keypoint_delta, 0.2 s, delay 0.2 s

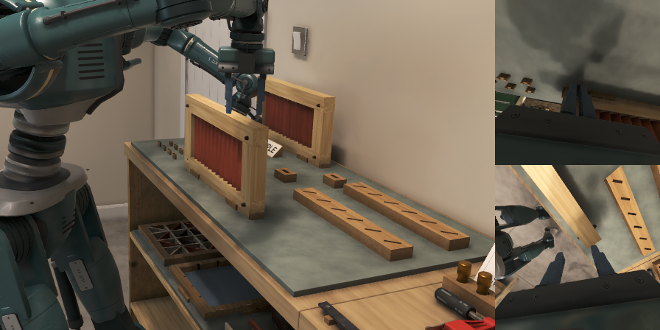R 3 232 1238, 0 100 -1, 100 0 1, 50. L -70 436 1623, -40 90 -18, 42 0 -91, 7. Base. Camera 484, 1 27 96, 100 -4 0

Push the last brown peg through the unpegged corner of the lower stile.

R500500500 L497500499496500505501500493 B500500500
